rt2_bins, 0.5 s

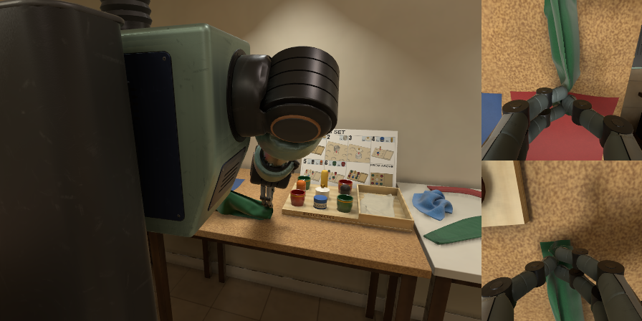R 635 -85 61, -1 1 -100, -100 8 1, 0, tips 0 -15 144, 12 1 144, -12 -2 145. L 643 102 121, 0 -1 -100, -100 7 0, 0, tips 0 9 146, 12 -1 147, -12 -2 146. Base. Camera -313 -274 510, 92 28 -28, 29 -96 -2

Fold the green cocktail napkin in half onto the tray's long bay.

0 129 128 122 128 128 128 255 128 128 128 128 128 128 128 128 128 128 127 125 128 128 128 255 128 128 128 128 128 128 128 128 128 128 128 128
